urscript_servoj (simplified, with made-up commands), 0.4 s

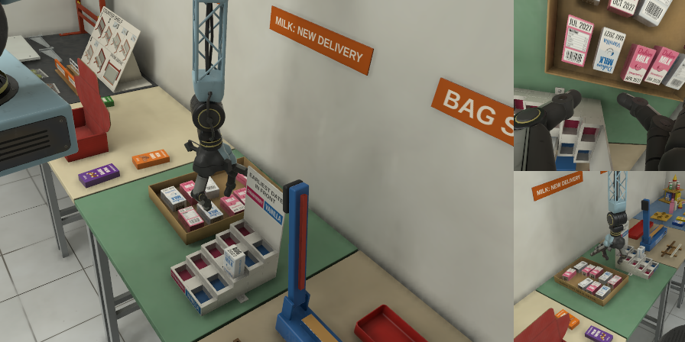R joints -10 69 0 110 41 -7 -36, 611 79 130, 11 -6 -99, 99 9 11, 55, tips 0 -40 176, 30 125 157, 0 38 178, -30 125 157. Torso joints 888. Camera -39 -698 925, 59 57 -57, 73 -67 8
servoj([-0.1747, 1.2059, 0.0057, 1.9286, 0.7220, -0.1235, -0.6360])
rq_move(163)
set_thumb([0.000, -0.040, 0.176])
set_index([0.030, 0.125, 0.157])
set_middle([0.000, 0.038, 0.178])
set_ring([-0.030, 0.125, 0.157])
set_torso([0.888])

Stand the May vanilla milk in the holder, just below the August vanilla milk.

servoj([-0.1215, 1.2947, 0.0842, 1.8317, 0.8167, -0.1508, -0.5548])
rq_move(162)
set_index([0.030, 0.124, 0.158])
set_middle([0.000, 0.039, 0.178])
set_ring([-0.030, 0.124, 0.157])
